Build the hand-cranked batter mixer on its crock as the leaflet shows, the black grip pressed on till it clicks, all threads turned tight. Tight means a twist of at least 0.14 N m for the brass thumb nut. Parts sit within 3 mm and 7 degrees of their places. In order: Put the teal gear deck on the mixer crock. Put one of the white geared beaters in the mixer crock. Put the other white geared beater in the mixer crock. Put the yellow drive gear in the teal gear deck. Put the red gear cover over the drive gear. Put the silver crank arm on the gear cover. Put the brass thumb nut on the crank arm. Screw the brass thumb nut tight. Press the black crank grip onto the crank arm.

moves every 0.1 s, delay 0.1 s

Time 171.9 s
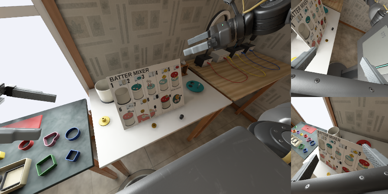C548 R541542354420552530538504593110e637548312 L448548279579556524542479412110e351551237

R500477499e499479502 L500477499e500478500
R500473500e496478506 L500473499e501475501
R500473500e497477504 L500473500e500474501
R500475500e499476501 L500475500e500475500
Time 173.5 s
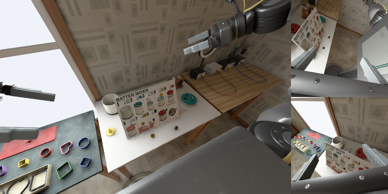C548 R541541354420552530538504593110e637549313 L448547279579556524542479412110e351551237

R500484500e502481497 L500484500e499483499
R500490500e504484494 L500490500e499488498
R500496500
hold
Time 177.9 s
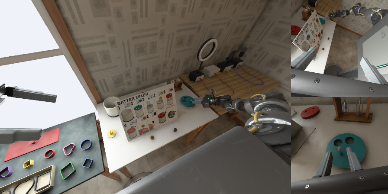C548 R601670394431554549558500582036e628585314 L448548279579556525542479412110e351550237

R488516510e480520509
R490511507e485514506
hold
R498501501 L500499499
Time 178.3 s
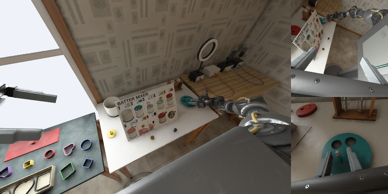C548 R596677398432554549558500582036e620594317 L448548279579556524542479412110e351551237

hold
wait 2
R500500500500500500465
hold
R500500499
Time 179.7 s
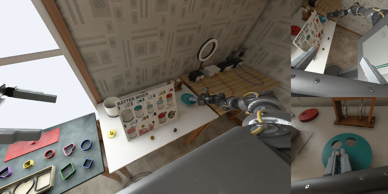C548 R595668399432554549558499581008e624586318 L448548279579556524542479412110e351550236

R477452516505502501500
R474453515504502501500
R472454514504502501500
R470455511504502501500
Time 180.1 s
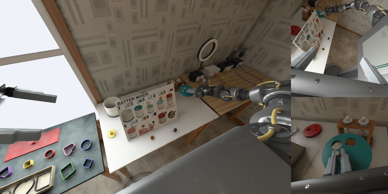C548 R585648405433550555561495579008e631572317 L448548279579556524542479412110e351551237

R466456509503502501500
R463459507502502501500
R460462505502502502500
R458464503502502502500
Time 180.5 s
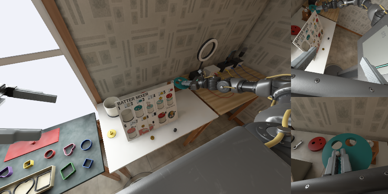C548 R571631409434547559564493577008e633564316 L448548279579556524542479412110e351550237

R456467501501502502500
R454471498500503501500
R452474496500503501500
R450476496500503501500
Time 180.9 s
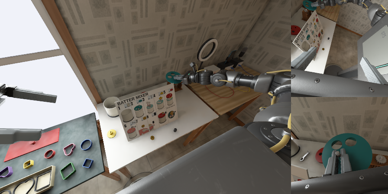C548 R552618409436545562567493574008e632562318 L448548279579556524542479412110e351550237

R450480495499504501500
R449484494499504501500e481500521
R449487493499505501500
R448489492498505500500
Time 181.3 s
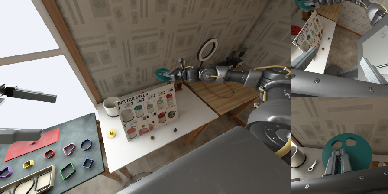C548 R531610406439545565571495570008e626562325 L448548279579556524542479412110e351550237

R447492491498505500500
R447494492498506500500
R447497492498507500500
R447500492498507499500e450502529
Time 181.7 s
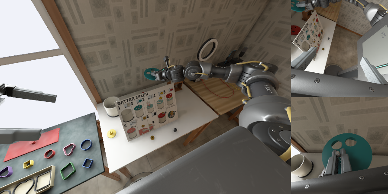C548 R510607403445547569577497564008e612563337 L448548279579556525542479412110e351550237

R447502492498508499500e443500528
R448503492498509499500
R449506492498509499500
R448507492499509499500
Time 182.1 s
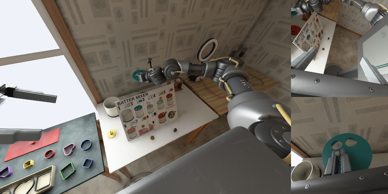C548 R488609399454550573584498554008e589565348 L448548279579556524542479412110e351550237

R449509492499510498500
R450511492499510498500
R450513491498511498500
R451516490499512498500
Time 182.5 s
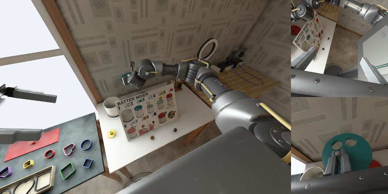C548 R466613396465552578591497542008e560569352 L448548279579556524542479412110e351550237

R452517488499512498500
R454519485500512498500
R457521482500512498500
R461525477500511499500
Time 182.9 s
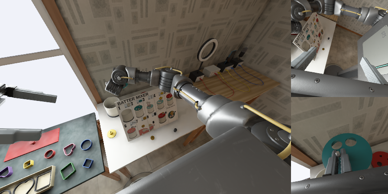C548 R447620391481554582596495526008e529576346 L448548279579556524542479412110e351550237

R465526472500511500500
R472526466500509501500
R478525460500506501500
R485524456500504502500
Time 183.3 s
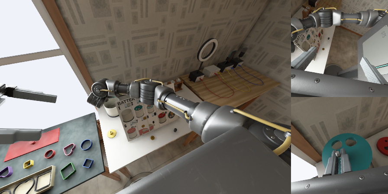C548 R433631378493554584599495512008e507582332 L448548279579556524542479412110e351550237

R490522454500502503500
R495519457500500503500
R497515463499499503500
R499510475
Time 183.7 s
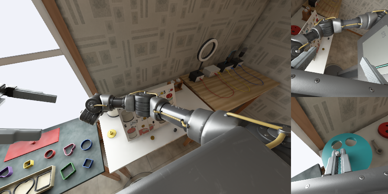C548 R429640360492554584599499510008e501592323 L448548279579556524542479412110e351550237

R500504488500500501500
hold
hold
R501500501
hold
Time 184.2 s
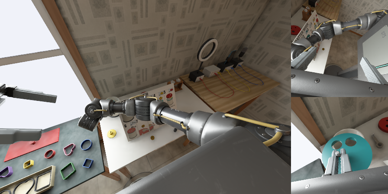C548 R429641355491554584599500510008e501596320 L448548279579556524542479412110e351551237

hold
R502503514
R504507528
R505509536499501500500
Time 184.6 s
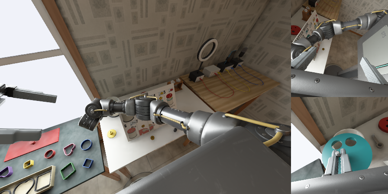C548 R429642357491554584599500510008e502595321 L448548279579556525542479412110e351551237

R504509534
R503509526
R503509517
R502508508
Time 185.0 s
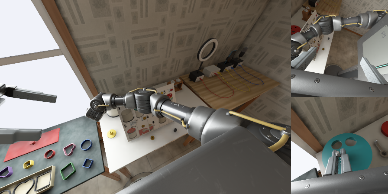C548 R431646371492555583600500509008e502589325 L448548279579556524542479412110e351550236

R501507503
R500507500
R500506499
R500504500
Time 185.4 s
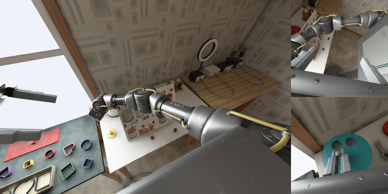C548 R431649373492555583600500509008e502589325 L448548279579556525542479412110e351550237

R500501500
hold
hold
R500500500500500500528
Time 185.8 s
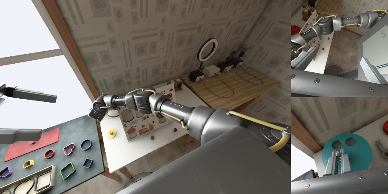C548 R431650373492555583600500509008e502589325 L448548279579556525542479412110e351550237

hold
hold
hold
hold
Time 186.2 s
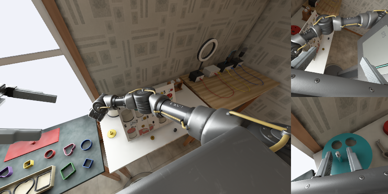C548 R431650373492555583600500509036e501589325 L448548279579556524542479412110e351551237

hold
R501494497
R501483491
R503474496498500499500
R507472512496500498500
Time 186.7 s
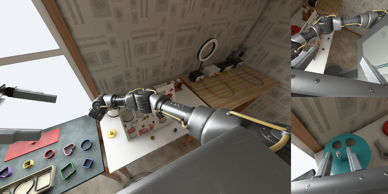C548 R431647371492555583600500509036e502589325 L448548279579556524542479412110e351551237

R512476529495500498500
R516484541494499498500
R523491544494499498500
R532494540495498499500
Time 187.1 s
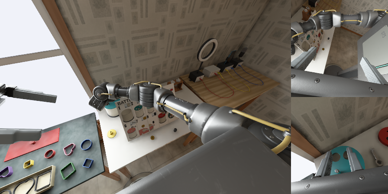C548 R435638381493560579599498510036e507584332 L448548279579556525542479412110e351551237

R539495535496498499500
R544496532497498500500
R545496529497498500500
R547497528
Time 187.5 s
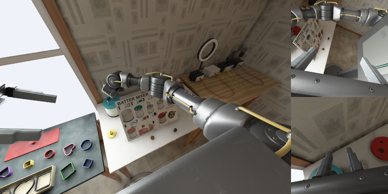C548 R450636397492565575599497513036e521579341 L448548279579556525542479412110e351551237

R547497527498498500500
R547498525
R548497524499499500500
R549498522499499500500
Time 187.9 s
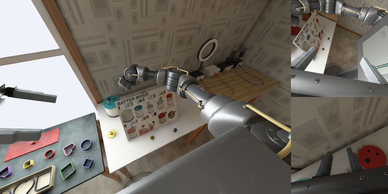C548 R469634408490567573599497515036e540577349 L448548279579556525542479412110e351551236

R549498522499499500500
R549498522
R550498521500499500500
R551499520
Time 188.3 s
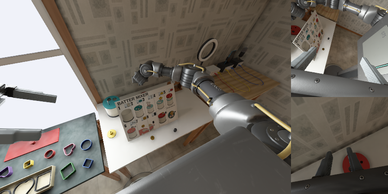C548 R489633418489568572599498517036e559574351 L448548279579556525542479412110e351551237

R551499519499499500500
R551499518499499500500e541492495
R551500516500499501500e538490494
R552501515e538492492
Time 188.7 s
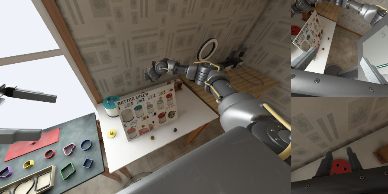C548 R510633426488569572598498518036e576572350 L448548279579556525542479412110e351551237

R552501514500499501500e538497489
R552502512500498500500e535498488
R553504509501498500500e536497486
R553505506501498501500
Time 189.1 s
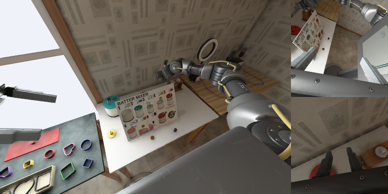C548 R532634432487569572598499520036e592569346 L448548279579556524542479412110e351550237

R553507502
R551507498501498501500
R545508495501497501500
R538508493501497501500
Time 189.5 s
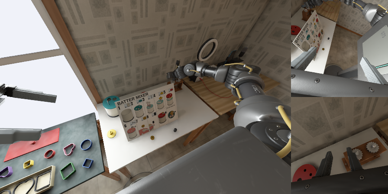C548 R554636434484568572597499522036e606568340 L448548279579556524542479412110e351550237

R524505494
R511503497
hold
R499500500
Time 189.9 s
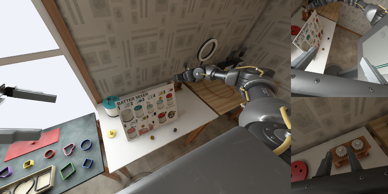C548 R565639432481567572597500525036e613568335 L448548279579556525542479412110e351550237

hold
R500501501500500500494
R499512508
R496524514
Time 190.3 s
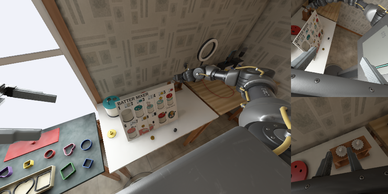C548 R565639432481567572597500525034e613569335 L448548279579556524542479412110e351550237

R494528516
R495524516
R497517513
R498512508
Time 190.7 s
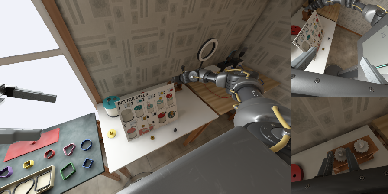C548 R563649438481567572597500525030e605575338 L448548279579556524542479412110e351550236

R499506504
hold
hold
hold
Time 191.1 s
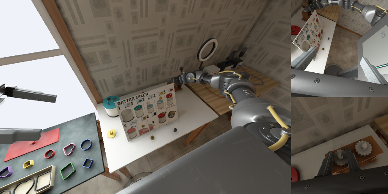C548 R563652440481567572597500525030e601577340 L448548279579556525542479412110e351550237

R500499500500500500470
hold
hold
R500500500
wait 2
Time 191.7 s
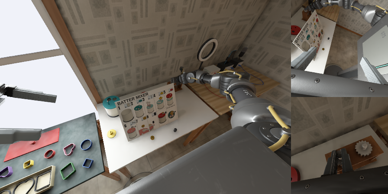C548 R563652440481567572597500525011e601577340 L448548279579556524542479412110e351550237

R500493500
R500480500
R500464500
R500454499
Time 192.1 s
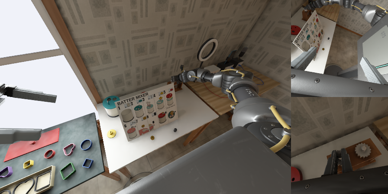C548 R563647440481567572597500525011e602575340 L448548279579556524542479412110e351550236

R498448499500499500500
R495445498500498500500
R483456494500494500500
R464473487500489500500e500486502
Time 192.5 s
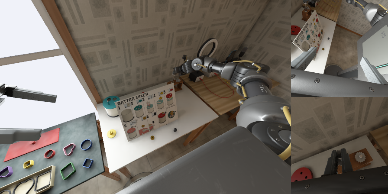C548 R561626440480567572596500527011e608565339 L448548279579556524542479412110e351550237

R450488482500485500500e494492505
R444496479500484500500
R444499478500483500500
R445500478499483500500
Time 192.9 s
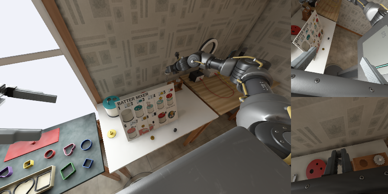C548 R541621432466567566589500546011e607561340 L448548279579556524542479412110e351551237

R445500478499483500500
R445500478500483501500
R446499478500483501500
R445499477500482500500
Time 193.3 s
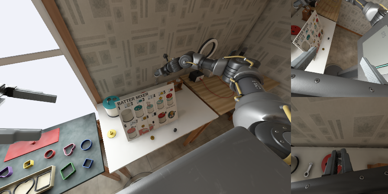C548 R518621422450567555575500566011e600562344 L448548279579556524542479412110e351550237

R445499477500483500500e475498511
R446500477500483500500
R446499478500483500500
R446499478500483500500
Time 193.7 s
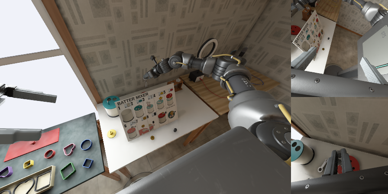C548 R495621413438567541556500583011e590562348 L448548279579556524542479412110e351550237

R446499477500483500500
R447500476500483500500
R448499477500484500500
R448499477500484500500
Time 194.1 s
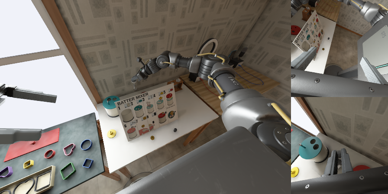C548 R473621403430567525534500594011e575563352 L448548279579556525542479412110e351550237

R447499476500483500500
R448499477500483500500
R454499480500485501500
R461499483500488500500
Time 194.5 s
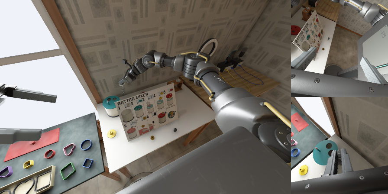C548 R451620393426567508510500599011e557562353 L448548279579556525542479412110e351550237

R474499488500492500500
R488499494
hold
hold
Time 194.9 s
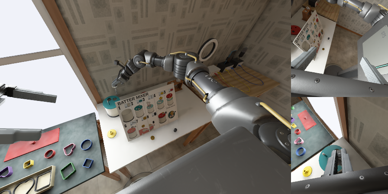C548 R442620389426567500501500600011e545561353 L448548279579556525542479412110e351550237

hold
R486502494
R472504487
R464505484
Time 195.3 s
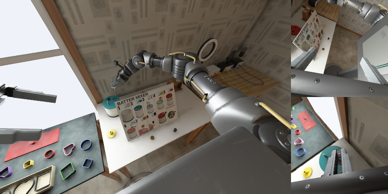C548 R438621387426567500501500600011e543562352 L448548279579556524542479412110e350550236

R467505486
R476507489
R487509493
R496509498
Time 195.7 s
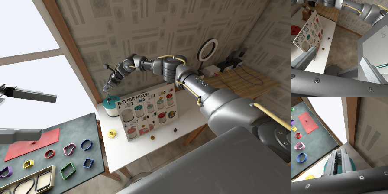C548 R427624382426567501501500600011e533563350 L448548279579556525542479412110e351550237

R499509500
R500517500
R500526499
R500532499
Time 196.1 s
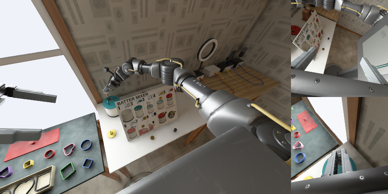C548 R426630382426567500501500600011e530566348 L448548279579556525542479412110e351550237

R500532501
R500532500
R501530500
R500521500
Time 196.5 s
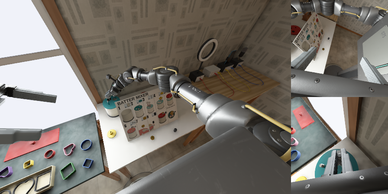C548 R426643382426567500501500600011e526574345 L448548279579556524542479412110e351550237

R501513500
R500507500
R500507499
R500504500
